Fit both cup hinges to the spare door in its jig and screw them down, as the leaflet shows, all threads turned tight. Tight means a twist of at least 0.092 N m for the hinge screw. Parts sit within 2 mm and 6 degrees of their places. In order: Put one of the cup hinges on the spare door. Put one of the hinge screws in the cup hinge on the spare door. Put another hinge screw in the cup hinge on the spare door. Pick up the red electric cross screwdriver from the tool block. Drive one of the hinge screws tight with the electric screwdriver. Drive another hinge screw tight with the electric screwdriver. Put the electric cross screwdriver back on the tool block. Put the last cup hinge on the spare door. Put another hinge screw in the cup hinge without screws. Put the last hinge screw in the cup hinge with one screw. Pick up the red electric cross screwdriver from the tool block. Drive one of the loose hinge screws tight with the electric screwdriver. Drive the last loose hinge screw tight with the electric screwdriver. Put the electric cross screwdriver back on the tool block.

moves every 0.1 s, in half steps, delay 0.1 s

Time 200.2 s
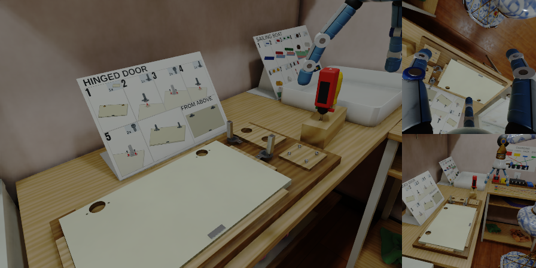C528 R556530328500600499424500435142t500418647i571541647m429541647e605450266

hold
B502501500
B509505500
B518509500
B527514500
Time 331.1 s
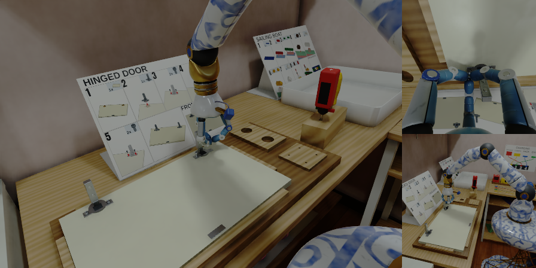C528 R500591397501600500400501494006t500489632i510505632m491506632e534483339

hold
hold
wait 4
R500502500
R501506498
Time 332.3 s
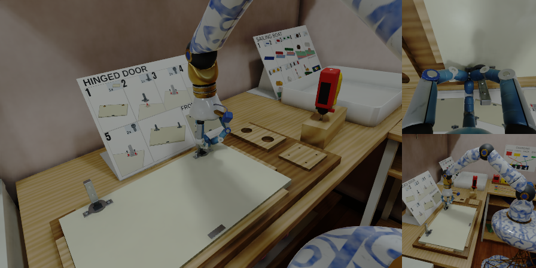C528 R500593397500600500400500494006t500489632i510505632m491506632e533484339

R500512500
R499508502
R499504502
R499504502t500502499i498500500m501499500
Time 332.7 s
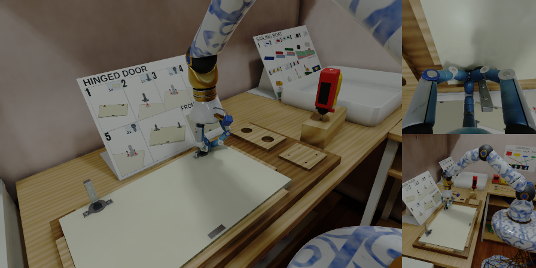C528 R500595397500600500400500494006t500489632i510505632m491506632e533485340

hold
R500504500
hold
R500504500
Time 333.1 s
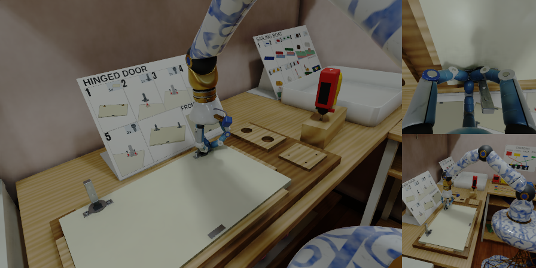C528 R500596398500600500400500494006t500490632i509506633m490506633e533486341

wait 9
Rt500501499i499499499
Rt500501500i500499500m501500500
Rt500499500i501500500m499500500
Rt500498500i502501500m498501500
Rt500497500i502502500m497501500
Rt500497500i503502500m497502500
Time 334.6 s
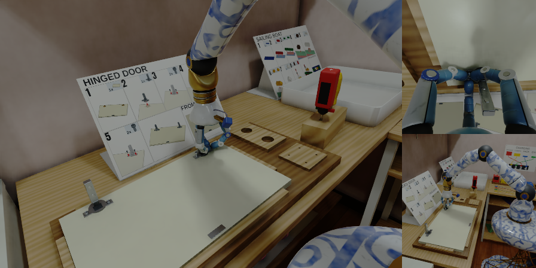C528 R500596398500600500400500494008t500488632i511506633m489506633e533486341

Rt500494500i505503500m495503500
hold
hold
Rm499501500
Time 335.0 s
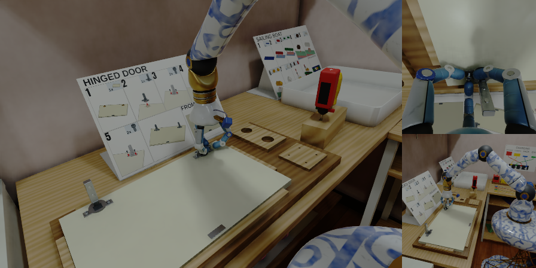C528 R500596398500600500400500494019t500482633i515509633m485509633e533486341

R503492499
R507474499
R521456497
R546446496
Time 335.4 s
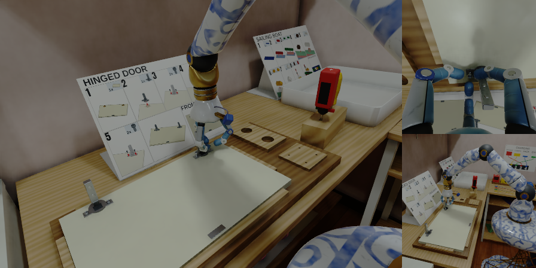C528 R501593398500600500400500494021t500482632i516509633m484509633e534484340

R567444494
R573446495
R567452494
R551464495
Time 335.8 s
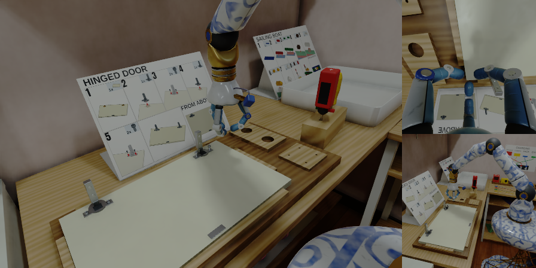C528 R514582397500600500400500494021t500482632i516509633m484509633e542475335

R535476497
hold
R504496500
hold
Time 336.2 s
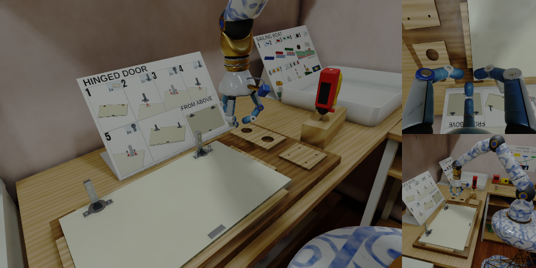C528 R520577396500600500400500494021t500482632i516509633m484509633e546471332

hold
Rt500499501i501501501m499501501
Rt500488509i510506509m490506509
Rt500467516i530517516m470517516
Rt500451514i542524514m458524514
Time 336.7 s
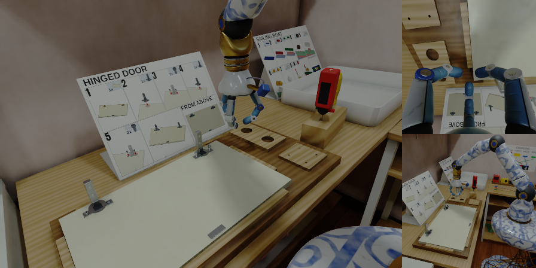C528 R520577396500600500400500494033t500475638i521512638m479512638e546471332

Rt500452505i540523506m460523506
Rt500468498i530517498m470517498
Rt500484497
hold
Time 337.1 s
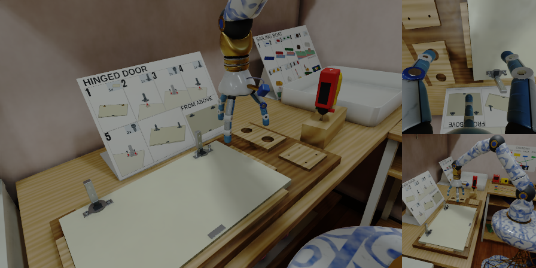C528 R520577396500600500400500494139t500421647i567539648m433538648e546471332

hold
hold
R517488506t500510500i496498500m504498500
R535474510500502500500t500513500i491495500m509495500
